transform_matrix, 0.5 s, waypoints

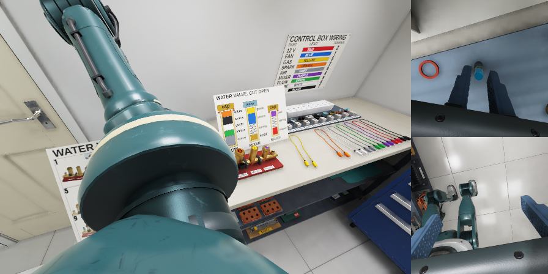R 308 -279 368, 0 0 -100, 0 -100 0, 110. L -1 598 76, -5 -13 -99, -86 50 -2, 23. Base. Head 71 38. Camera 57 82 533, 26 74 -62, 95 -33 0
right matrix: 1.000 0.000 0.000 0.308 0.000 -1.000 0.001 -0.279 0.000 -0.001 -1.000 0.368; gripper: 0.110
left matrix: -0.500 -0.864 -0.054 -0.001 -0.855 0.502 -0.131 0.598 0.140 -0.019 -0.990 0.076; gripper: 0.023
base: 0.000 0.000 0.000
head: 1.238 0.667

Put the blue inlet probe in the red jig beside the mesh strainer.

right matrix: 1.000 0.000 0.000 0.309 0.000 -1.000 0.001 -0.280 0.000 -0.001 -1.000 0.368
left matrix: -0.500 -0.864 -0.055 -0.001 -0.855 0.503 -0.129 0.598 0.139 -0.018 -0.990 0.065
